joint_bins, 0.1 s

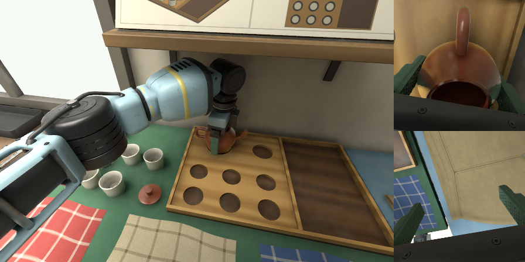R joints 44 117 5 107 120 -97 17, 383 -484 1026, 0 0 -100, 0 -100 0, 110. L joints 121 2 -82 49 82 -93 127, 650 30 821, 1 0 -100, 99 -17 1, 94. Torso joints 295. Base. Head 12 40. Camera 231 17 1205, 75 15 -64, 20 -98 0

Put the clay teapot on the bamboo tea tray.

128 128 128 128 128 128 128 255 127 128 128 129 128 129 128 205 128 128 128 128 128 128
